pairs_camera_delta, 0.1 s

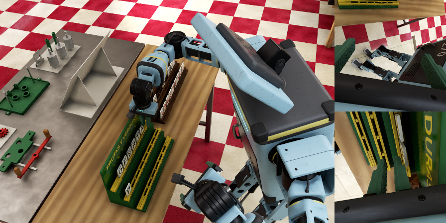R -93 52 1423, 4 68 73, -95 -21 24, 13. L 86 202 956, -10 -1 99, 63 -77 6, 110. Base. Camera 1253, -4 -68 -73

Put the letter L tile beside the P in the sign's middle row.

R: position x=+15 y=-49 z=+42 rotation rx=+0.1 ry=+0.2 rz=-0.2 | L: position x=+0 y=+0 z=+0 rotation rx=-0.1 ry=+0.0 rz=+0.0 | base forward=+0 left=+0 turn_left=+0.0
